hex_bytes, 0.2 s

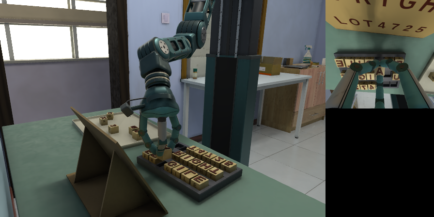R -7 261 562, 1 100 0, -19 0 98, 21, tips 0 -9 152, 8 5 152, -32 19 154. Base. Camera 332, 0 27 96, 100 -1 0

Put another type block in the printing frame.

8007F5806800800800F50800800800800800800800800800800800800
